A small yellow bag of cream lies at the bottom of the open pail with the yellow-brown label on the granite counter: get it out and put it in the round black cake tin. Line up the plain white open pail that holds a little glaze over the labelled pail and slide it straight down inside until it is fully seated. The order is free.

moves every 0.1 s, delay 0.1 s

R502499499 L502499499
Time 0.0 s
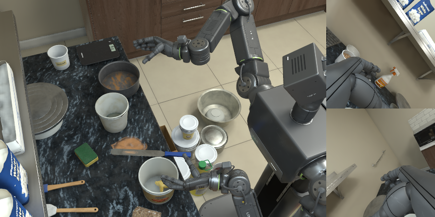C553 R480682455409523465465501594081t513490603i518589604m503590605r489590602l476588586e569674509 L509725368428499569569486571081t513510603i518411604m503411605r489410602l476412586e588770306

L501499491500498500500
L500499479500495500500
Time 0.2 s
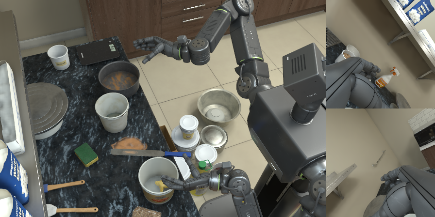C553 R480682455409523465465501594081t513490603i518589604m503590605r489590602l476588586e569674509 L509725368428500569569486571081t513510603i518411604m503411605r489410602l476412586e588770306

L500500466500491500500
L499500455500488500500e517496482
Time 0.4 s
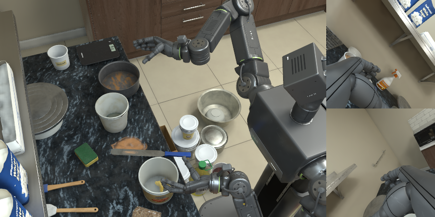C553 R480682455409523465465501594081t513490603i518589604m503590605r489590602l476588586e569674509 L508725362424500566565486575081t513510603i518411604m503411605r489410602l476412586e591769304

L499500450500487500500e518494480
L498499449500487501500e518493481
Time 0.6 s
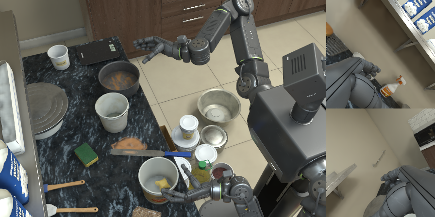C553 R480682455409523465465501594081t513490603i518589604m503590605r489590602l476588586e569674509 L508725356421500561560486578081t513510603i518411604m503411605r489410602l476412586e592769302

L498499453500487501500e516494484
L499499460500489500500
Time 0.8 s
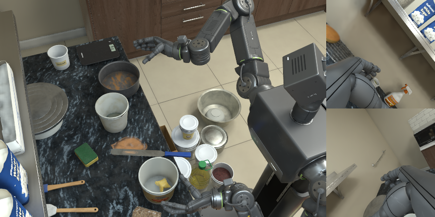C553 R480682455409523465465501594081t513490603i518589604m503590605r489590602l476588586e569674509 L507725344415499553553487584081t513510603i518411604m503411605r489410602l476412586e597767297

L500500472500492500500
L501499485
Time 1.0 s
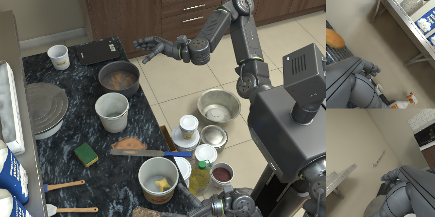C553 R480682455409523465465501594081t513490603i518589604m503590605r489590602l476588586e569674509 L507725338412500548548486587081t513510603i518411604m503411605r489410602l476412586e599766295

hold
L501499499
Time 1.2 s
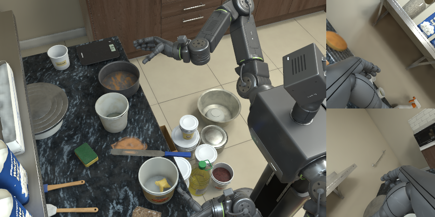C553 R480682455409523465465501594081t513490603i518589604m503590605r489590602l476588586e569674509 L507725337412499547547487587081t513510603i518411604m503411605r489410602l476412586e600766295

hold
hold
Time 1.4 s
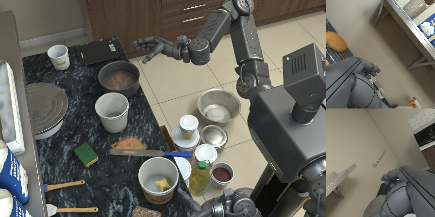C553 R480682455409523465465501594081t513490603i518589604m503590605r489590602l476588586e569674509 L507725337412499547547487587081t513510603i518411604m503411605r489410602l476412586e600766295

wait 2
L503499499
hold
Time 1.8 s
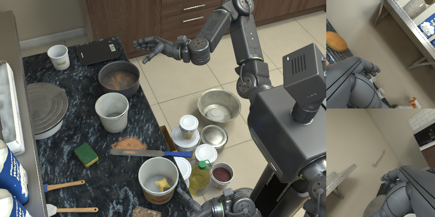C553 R480682455409523465465501594081t513490603i518589604m503590605r489590602l476588586e569674509 L507725337412499547547487587081t513510603i518411604m503411605r489410602l476412586e600766295

hold
hold
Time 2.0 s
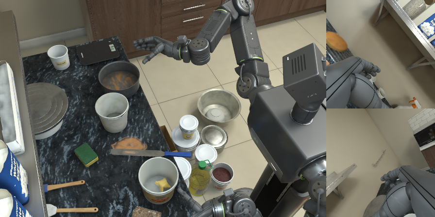C553 R480682455409523465465501594081t513490603i518589604m503590605r489590602l476588586e569674509 L507725337412499547547487587081t513510603i518411604m503411605r489410602l476412586e600766295

hold
R501501500499500499500
R500506499497499497500
R500514498494497493500
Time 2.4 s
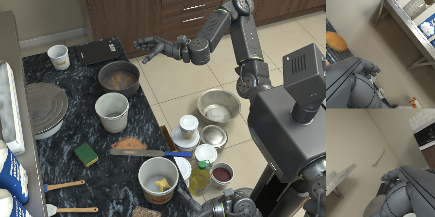C553 R480683455409524465465502594081t513490603i518589604m503590605r489590602l476588586e569674509 L507725337412499547547487587081t513510603i518411604m503411605r489410602l476412586e600766295

R500522496491496489500
R500529494487494485500e498511505
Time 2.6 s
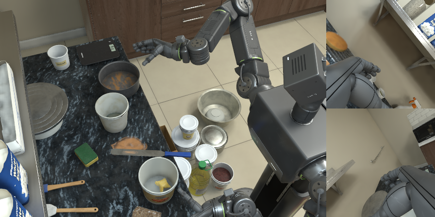C553 R479686454411526462463507593081t513490603i518589604m503590605r489590602l476588586e569676510 L507725337412499547547487587081t513510603i518411604m503411605r489410602l476412586e600766295

R501535490483492482500e497514506
R503539484479490479500e495517506
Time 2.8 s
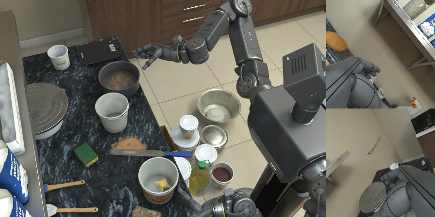C553 R479693453417533455460523589081t513490603i518589604m503590605r489590602l476588586e568679511 L507725337412499547547487587081t513510603i518411604m503411605r489410602l476412586e600766295

R506541476474488476500e493521507
R509540468469486474500
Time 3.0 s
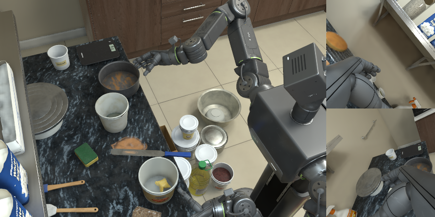C553 R480699450423535447459536584081t513490603i518589604m503590605r489590602l476588586e568681512 L507725337412499547547487587081t513510603i518411604m503411605r489410602l476412586e600766295

R514535459464484473500
R517527452459483473500
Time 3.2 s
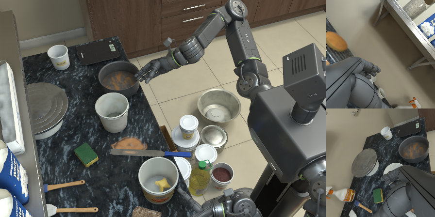C553 R482708441437534430461564566081t513490603i518589604m503590605r489590602l476588586e565687514 L507725337412499547547487587081t513510603i518411604m503411605r489410602l476412586e600766295

R520516446455483472500
R521503442451483472500
